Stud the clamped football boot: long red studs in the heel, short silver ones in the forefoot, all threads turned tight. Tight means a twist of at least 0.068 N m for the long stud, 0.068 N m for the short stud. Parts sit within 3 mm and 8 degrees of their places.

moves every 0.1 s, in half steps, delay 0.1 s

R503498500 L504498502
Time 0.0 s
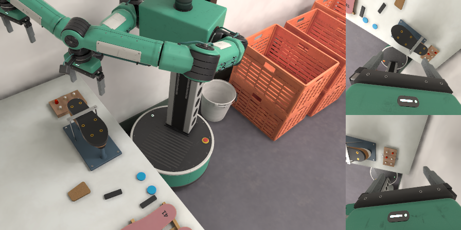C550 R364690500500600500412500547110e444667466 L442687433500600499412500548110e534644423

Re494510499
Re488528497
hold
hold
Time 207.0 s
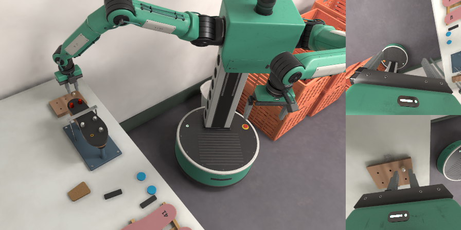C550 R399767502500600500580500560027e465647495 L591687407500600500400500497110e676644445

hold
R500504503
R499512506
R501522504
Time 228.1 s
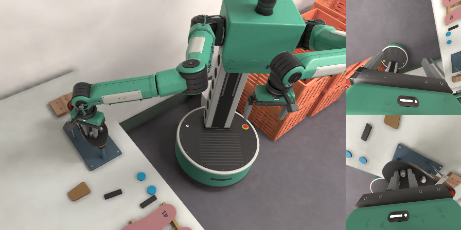C550 R441740419500600500402500521024e531669434 L591687407501600500400500497110e675644446

R501498502500392500500
R501496502500390500500e493478508
R502496503500390500500
R502496503498390501500
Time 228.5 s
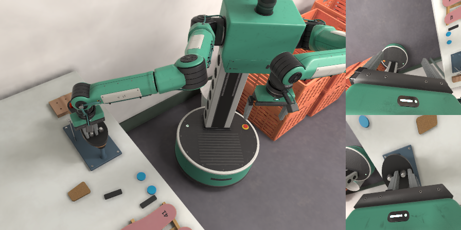C550 R441740419500600500418500442024e530664436 L591687407500600500400500497110e675644446

R502496503498390501500
R501496502501390502500e489478509
R501498502501390502500
R501496502500390500500
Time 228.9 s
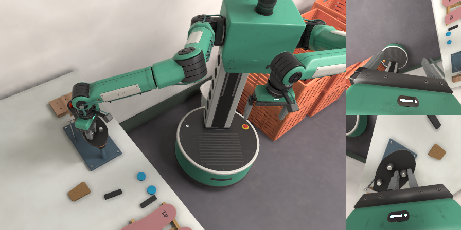C550 R441740419500600500488500401024e528659438 L591687407500600500400500497110e675644446

R502496503500390500500
R502496503498390501500
R502498503500390500500
R503496500500390500500e478472517
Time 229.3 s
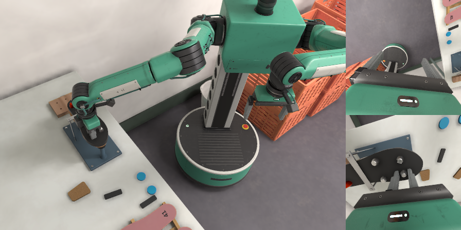C550 R441740419500600500566500425024e526653440 L591687407500600500400500497110e675644446

R503496500500390500500
R502496503500390500500
R502496503500390500500
R501496502499390498500
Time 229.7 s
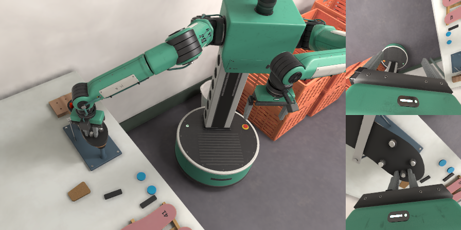C550 R441740419499600500600501499024e522646445 L591687407500600500400500497110e675644446

R501498502499390498500
R501498502500390500500
R502496503500390500500
R504494502500392500500
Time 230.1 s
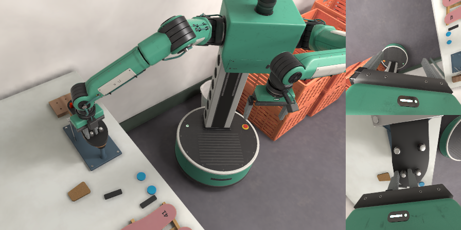C550 R441740419500600500568500573024e516639450 L591687407501600500400500497110e675644446

R502496503500396500500
R501498502499408498500
R501498502499444498500
hold
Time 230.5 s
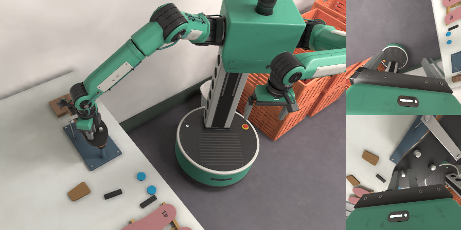C550 R440740419500600500502500600024e509634457 L591687407500600500400500497110e675644446

hold
hold
hold
hold
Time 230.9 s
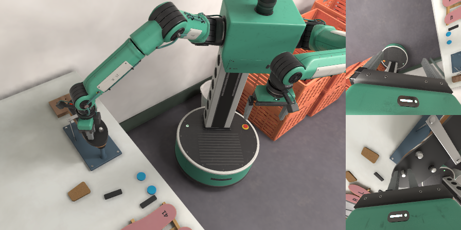C550 R440740419500600500499500600024e508633458 L591687407500600500400500497110e675644446

R502496503
R502496503
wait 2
R502496503498526501486
R502496503500554500500
R502498503500580500500
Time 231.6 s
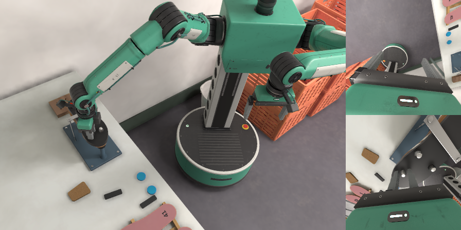C550 R440740419500600500507500600019e509633458 L591687407501600500400501497110e675644446

R502498503501600502500
R502498503501608502500
R502498503500610500493
R501498504500610500500
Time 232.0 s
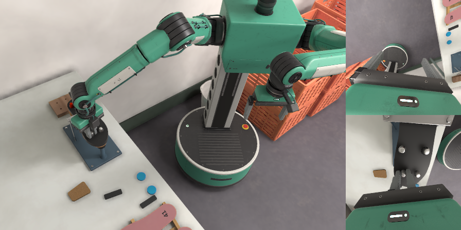C550 R441740419500600500570500572016e516638451 L591687407501600500400500497110e676644446

R501498504500610500500
R501498504501610502500
R501498504503610500500e519538475
R502498503502610499500
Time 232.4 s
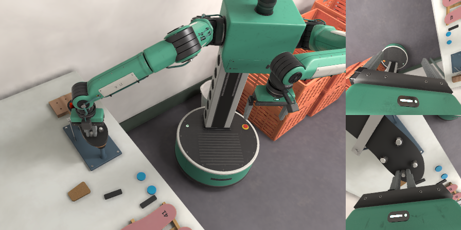C550 R441740419500600499600500496016e521645445 L591687407501600500400500497110e675644446

R501498504500610500500
R501498504500610500500
R501498504501610502500
R501498504501610502500
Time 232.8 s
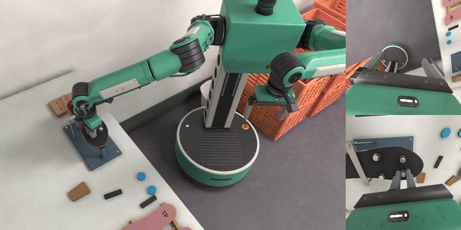C550 R441740419500600499564499423016e525652441 L591687407501600500400500497110e675644446

R501498504500610500500
R501498504500610500500
R501498504502610499500e505528491
R501498504502610499500
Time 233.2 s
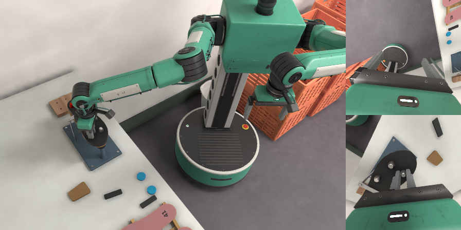C550 R441740419500600499485499401016e528659437 L591687407500600500400500497110e675644446

R501498504500610500500
R501498504501610502500
R501498504503610500500
R502500506500610500500
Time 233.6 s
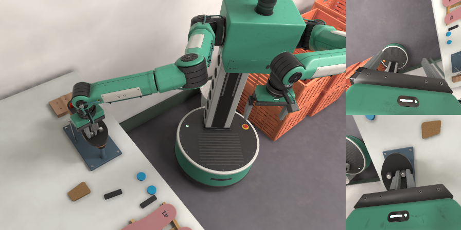C550 R441740419500600500417500445016e530664436 L591687407501600500400500497110e675644446

R502500506500608500500e503522495
R502498506502604499500
R502498506502590499500
R502498506500560500500
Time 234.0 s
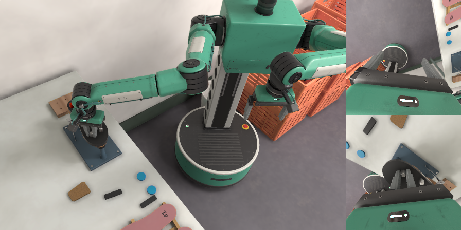C550 R441740419500600500403500522016e531669434 L591687407500600500400500497110e675644446

R502498506500524500510
R502498506500480500508
R502498503500444500500
R503498500500414500500
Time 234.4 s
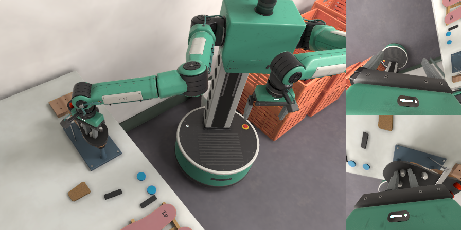C550 R441740420500600500409500541026e531670434 L591687407500600500400500497110e675644446

R503498500501398502500e494482505
R501496502501390502500
R501496502500390500500
R502498503500390500500
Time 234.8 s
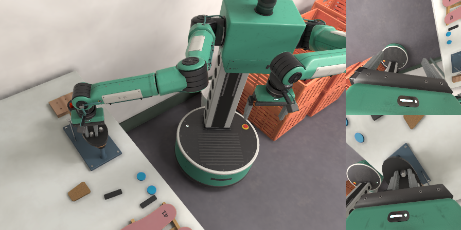C550 R441740419500600500405500470024e531666435 L591687407500600500400500497110e675644446

R502496503500390500500
R501496502500390500500e489478509
R501496502500390500500
R501496502498390501500
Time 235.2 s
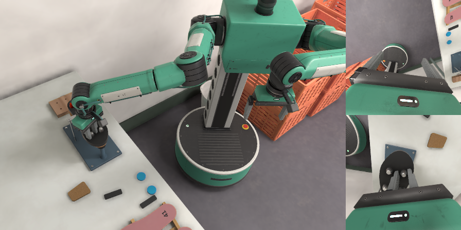C550 R441740419500600500458500409024e529661437 L591687407500600500400500497110e675644446

R502498503498390501500
R502496503500390500500e487474513
R501496502501392502500
R501496502500390500500
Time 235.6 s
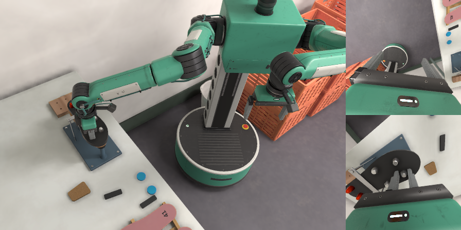C550 R441740419500600500540500408024e526655439 L591687407500600500400500497110e675644446

R502498503500388500500
R502496503500390500500
R501496502500392500500e476470521
R501496502500390500500
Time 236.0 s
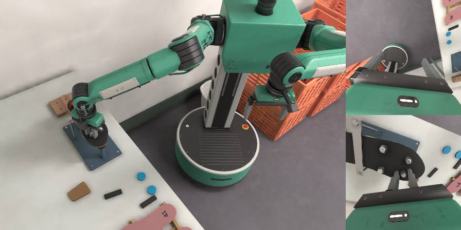C550 R441740419500600501595500468024e523649443 L591687407500600500400500497110e675644446

R501496502499390498500
R502498503499390498500
R501496502498390501500
R501496502498390501500
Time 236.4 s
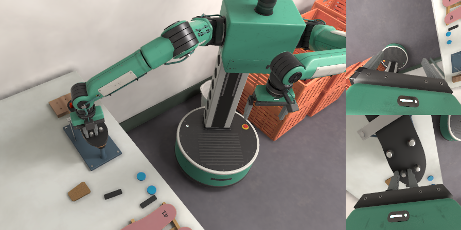C550 R441740419500600500587500549024e517641449 L591687407500600500400500497110e675644446

R504496502500392500500
R502496503500396500500
R501496502500408500500
R501498502500444500500
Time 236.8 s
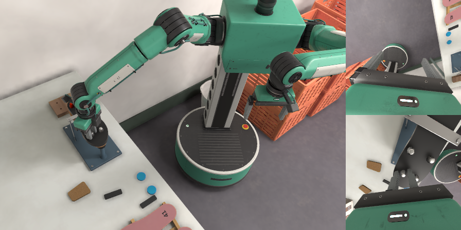C550 R440740419499600500524500597024e511635456 L591687407500600500400500497110e675644446

hold
R504498502500498500500
hold
R502496503500504500486
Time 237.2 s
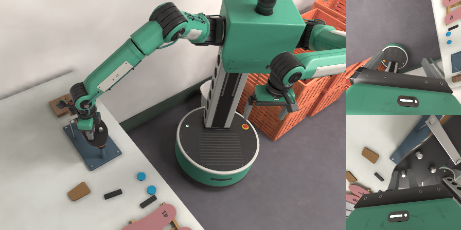C550 R440740419499600500499500600024e509633458 L591687407500600500400500497110e675644446

R501496504500526500500
R501496502500552500500
R501496502500578500500
R501496502500596500500
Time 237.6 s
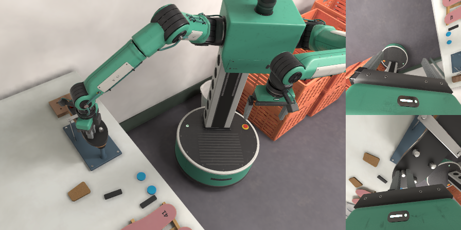C550 R441740419500600500519500598016e511635456 L591687407501600500400500497110e675644446

R501498502500604500490
R500498503501608502500
R500498503501608502500
R500498503501606502500
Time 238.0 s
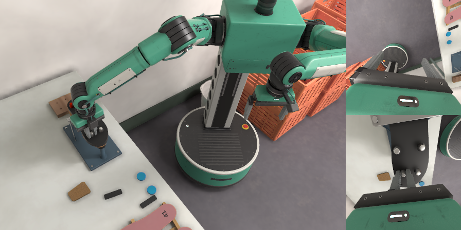C550 R441740419500600500582500558016e517640449 L591687407500600500400500497110e675644446

R500498503500606500500
R500498503500606500500
R500498503501606502500
R501498504501606502500
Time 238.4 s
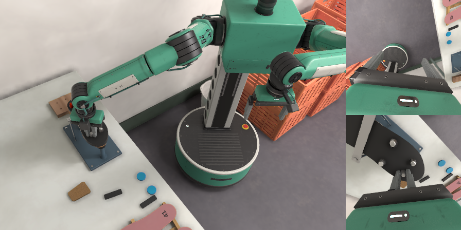C550 R441740419500600500598500480016e522647444 L591687407500600500400500497110e675644446

R500498503501608502500
R501498504501608502500
R501498504501606502500e512532486
R501498504500608500500
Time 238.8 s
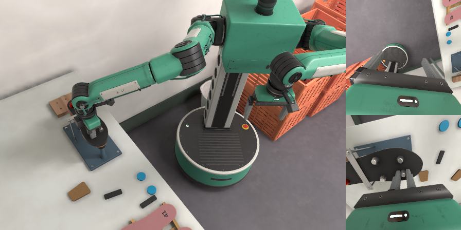C550 R441740419500600500553500415016e526654440 L591687407501600500400500497110e675644446

R501498504500606500500
R501498504501606502500
R501498504501608502500
R501498504500608500500
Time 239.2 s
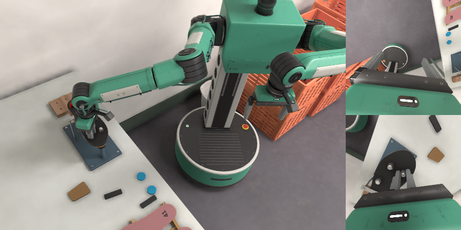C550 R441740419500600500475499403016e529660437 L591687407500600500400500497110e675644446

R501498504500606500500e501526492
R501498504502606499500
R501498504500608500500
R501498504500606500500
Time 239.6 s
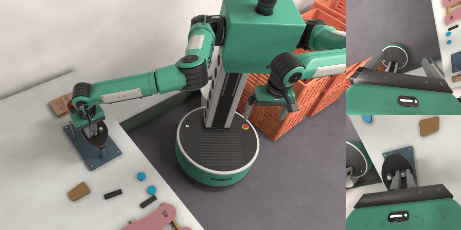C550 R441740419500600500413500451016e530665435 L591687407500600500400500497110e675644446

R501498504500596500500
R502498503500584500500
R501498502500568500500
R501498502500554500500
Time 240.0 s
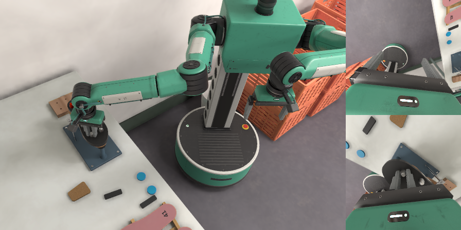C550 R441740419500600500402500521016e531670434 L591687407500600500400500497110e675644446

R500498503500540500500e497506500
R500498503500528500500
R500498503500516500500
R501498504500510500500
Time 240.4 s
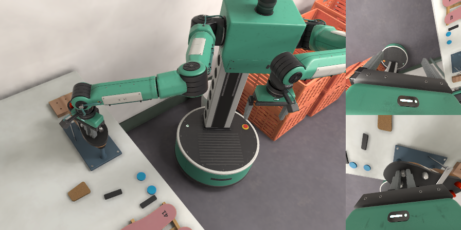C550 R441740419500600500413500550016e531671434 L591687407500600500400500497110e675644446

hold
hold
R500498503500500500511
hold
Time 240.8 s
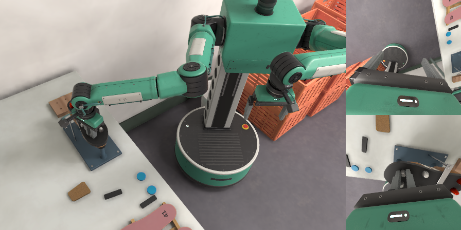C550 R441740419500600500416500554016e531671434 L591687407500600500400500497110e675644446

R502496503
R504496502
R504494502
R502482503
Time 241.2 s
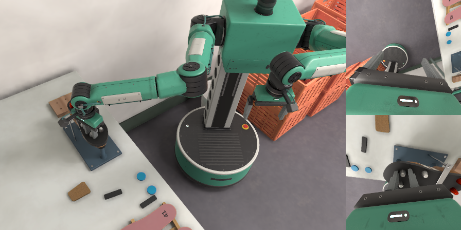C550 R441740419500600500416500554027e531671434 L591687407501600500400501497110e675644446

R502466503
R504440505
R509416508498500501533
R523408523
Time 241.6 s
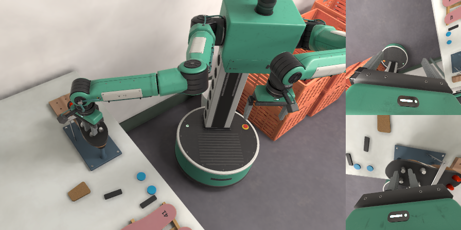C550 R441733420500600500416500554027e532667435 L591687407501600500400501497110e675644446

R536412536
R543422545e541452511
R547436550
R537454540
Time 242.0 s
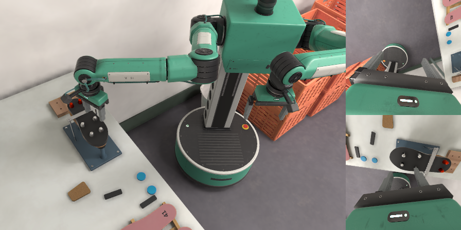C550 R448715426499600499416500554060e540656437 L591687407501600500400500497110e675644446

R525472526
R513486513502500499500
hold
hold
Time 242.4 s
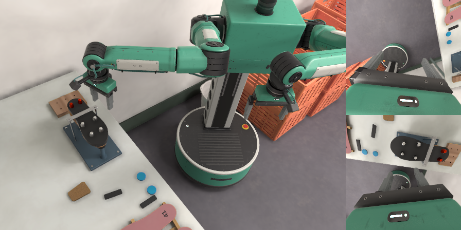C550 R453708432500600500416500554060e546652438 L591687407500600500400500497110e675644446

hold
hold
hold
hold
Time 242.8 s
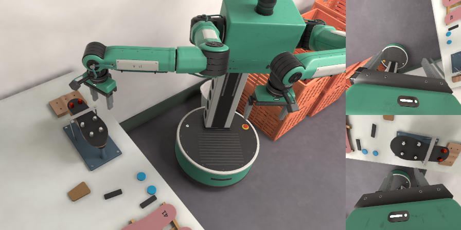C550 R453708432500600500416500554060e545652438 L591687407500600500400500497110e675644446

hold
hold
hold
hold
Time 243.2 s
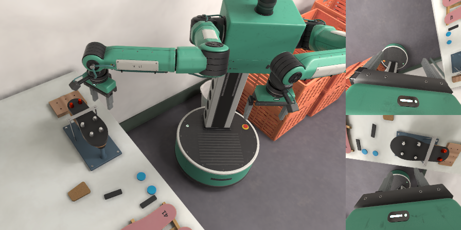C550 R453708432500600500416500554060e545652438 L591687407500600500400500497110e675644446

hold
hold
hold
hold
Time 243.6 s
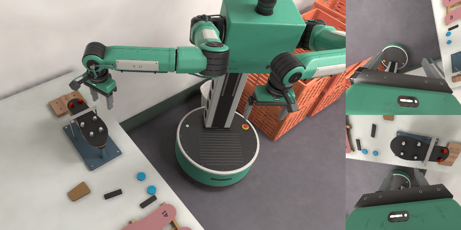C550 R453708432500600500416500554060e545652438 L591687407500600500400500497110e675644446

done
